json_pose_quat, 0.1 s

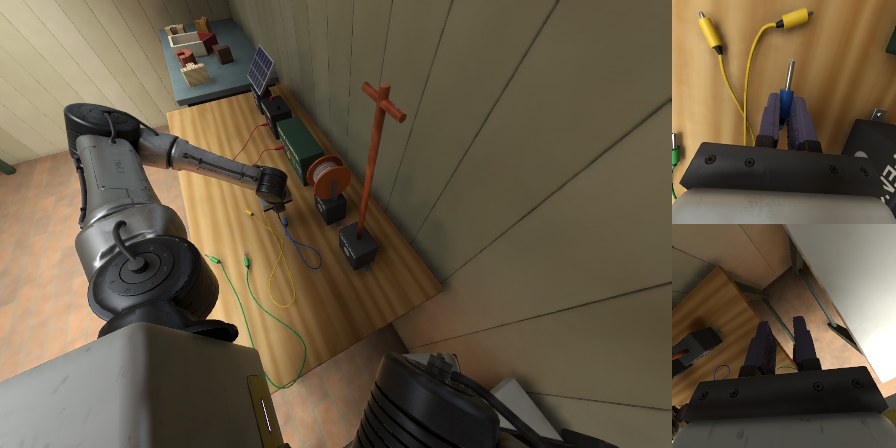R 296 -30 337, 43 -21 -88, -44 -90 0, 23. L 224 572 73, -1 39 -92, 100 3 0, 13. Base. Head 63 57. Camera 192 62 680, 25 48 -84, 89 -45 0
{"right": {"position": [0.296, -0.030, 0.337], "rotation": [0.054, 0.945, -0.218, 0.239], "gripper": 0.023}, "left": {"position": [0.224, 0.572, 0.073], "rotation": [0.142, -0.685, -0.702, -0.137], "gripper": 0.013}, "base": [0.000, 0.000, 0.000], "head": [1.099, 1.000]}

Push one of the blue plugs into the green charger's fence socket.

{"right": {"position": [0.296, -0.030, 0.338]}, "left": {"position": [0.229, 0.586, 0.079], "rotation": [0.131, -0.740, -0.643, -0.151], "gripper": 0.000}}
